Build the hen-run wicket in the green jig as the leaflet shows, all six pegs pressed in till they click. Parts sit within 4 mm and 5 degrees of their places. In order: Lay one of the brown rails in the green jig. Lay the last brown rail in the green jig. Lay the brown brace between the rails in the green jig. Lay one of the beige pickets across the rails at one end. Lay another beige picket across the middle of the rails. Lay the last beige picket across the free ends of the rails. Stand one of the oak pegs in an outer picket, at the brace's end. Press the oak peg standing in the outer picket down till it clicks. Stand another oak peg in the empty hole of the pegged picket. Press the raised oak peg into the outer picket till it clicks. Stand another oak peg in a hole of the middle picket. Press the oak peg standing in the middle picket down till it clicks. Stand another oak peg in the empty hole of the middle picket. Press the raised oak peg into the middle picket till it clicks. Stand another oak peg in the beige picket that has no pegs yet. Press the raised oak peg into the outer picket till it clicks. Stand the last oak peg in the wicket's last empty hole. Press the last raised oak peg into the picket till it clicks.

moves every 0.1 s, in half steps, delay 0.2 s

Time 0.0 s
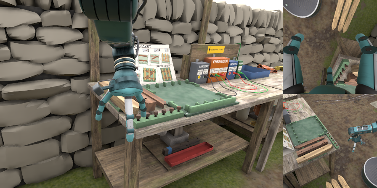C521 R487572373500600500474500597148t500416653i573542653m427542653e483491329

hold
R493494507500494500500t500506500i495497500m505497500
R485484516503486500500t500512500i490494500m510494500
R468470530506474500500t500511500i490494500m510494500
R450464535507464499500t500509500i491495500m509495500
R425462533506452497500t500506500i491495500m509495500
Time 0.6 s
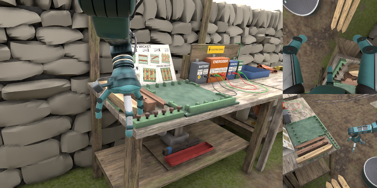C521 R485570376500600501468499595133t500425653i565537653m435538653e482490330

R403472521504442499500t500505500i491495500m509495500
R385482505501438499500t500505500i491495500m509495500
R380494488499440499500t500507500i491495500m509495500
R378500476497444500500t500508500i491495500m509495500
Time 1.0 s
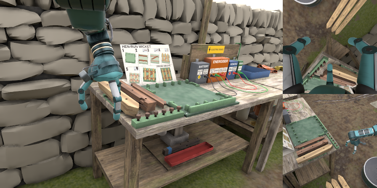C521 R469564382499600505436496577111t500433653i554531653m446531653e472487330

R380502466497448500500t500508500i496498500m504498500
R381498459496450498500t500508500i496498500m504498500
R385494454496454498500t500508500
R386488450496456498500i486492498m514492498
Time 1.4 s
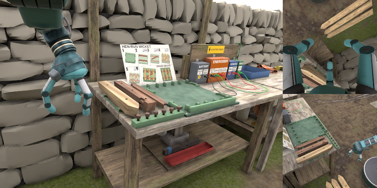C521 R444563376499600502412498547092t500443653i546526653m454527653e457488326

R386486447499456499500t500499500i499499500m501499500
R389484444499456499500t500503500i498499500m502499500
R391482440497458500500t500501499i506503500m494503500
R394478437497458500500
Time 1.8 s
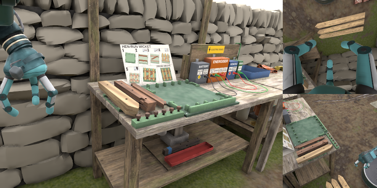C521 R421561366500600500401500516078t500448653i539523652m461523652e443488318

R397474435500458500500
R398472430500458500500
R403470426500460500500
R406468424499460501500
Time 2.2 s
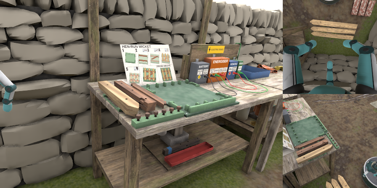C521 R401557355501600499401501490083t500450652i543525652m457525652e430487309

R410464422499458501500
R413462420499458501500
R416460417501460501500
R424460420501464501500
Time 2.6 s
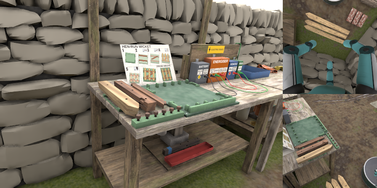C521 R382550339501600499408501461084t500450652i544525652m456525652e420484298

R437464428500468503500
R454474444499474501500
R468480462499482501500
R481488479500490500500
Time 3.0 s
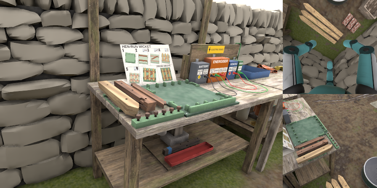C521 R365542321500600500423500437084t500450652i544525652m456525652e413481287

R493496493
hold
hold
hold
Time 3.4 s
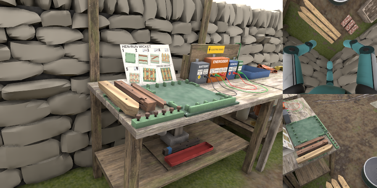C521 R362540317501600500427500432084t500450652i544525652m456525652e411479284

hold
B500500496
B501500490
B502500481
B503500474
B504500467
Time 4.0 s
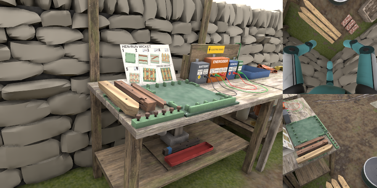C521 R363540320501600500426500433084t500450652i544525652m456525652e411479285

R503500503 B505500461
B505500454
B506500448
B506500442
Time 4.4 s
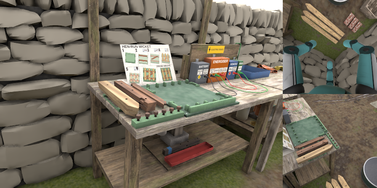C521 R371540333501600500420500441084t500450652i544525652m456525652e415479293

B507500437
R501500501 B508500431
B509499427
B509499423
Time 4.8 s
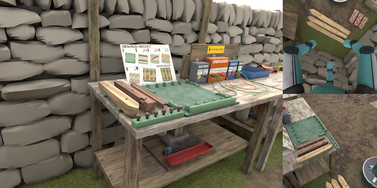C521 R388540354501600500411500455084t500450652i544525652m456525652e424479306

B509499419
B509499416
R501498499 B510499414
B510499412
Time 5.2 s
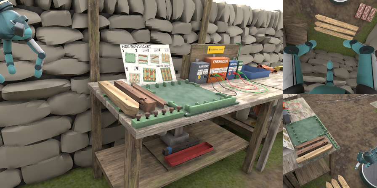C521 R415540378500600500403500476084t500450652i544525652m456525652e440479323

R503500500 B510499411
B510499410
B510499410
B510499410
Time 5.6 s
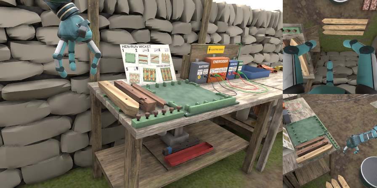C521 R452540396500600499400500501084t500450652i544525652m456525652e461479336

B510499412
B510499414
B510499416
B509499419
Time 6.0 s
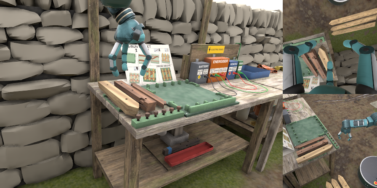C521 R492540404500600499403500526084t500450652i544525652m456525652e486479344

B509499423
B508499427
B508499431
B507499437
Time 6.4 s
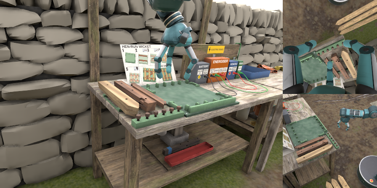C521 R525540404500600499411500545084t500450652i544525652m456525652e510479346

R497500500 B506499442
B506499448
B505499454
B505499460
